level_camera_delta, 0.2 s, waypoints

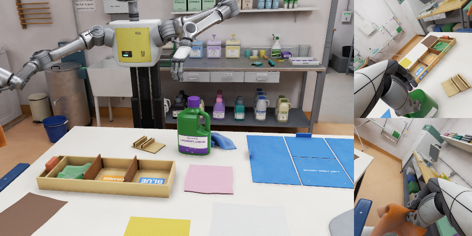R -918 528 1253, -8 99 -12, -54 -14 -83, 0, tips 16 37 135, 27 52 135, 6 55 137, -11 52 131. L -5 383 1405, 0 100 0, 39 0 92, 31, tips 15 -27 134, 25 -74 135, 7 -74 135, -11 -74 131. Base. Camera 746, -1 40 92, 100 4 0

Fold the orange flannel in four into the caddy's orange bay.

R501501500500499499500t502523491i494488494m500492495r500500500 L500501500500500500499t500500500m500500500r500500500 B500500500
